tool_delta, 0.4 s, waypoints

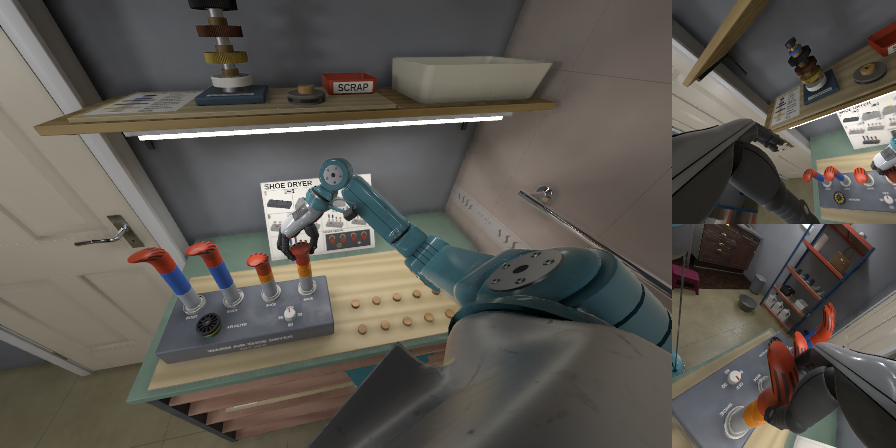R -89 425 393, 2 100 -2, -95 1 -31, 31, tips 15 22 124, 22 68 125, 5 68 125. L -192 -53 247, 0 100 0, 67 0 -74, 96, tips 15 12 123, 21 -106 124, 4 -106 125. Base. Camera 678, 0 64 77, 100 0 0

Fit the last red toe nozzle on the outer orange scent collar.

R500500514500500500485t503531490i498479493m500488496 B500500500
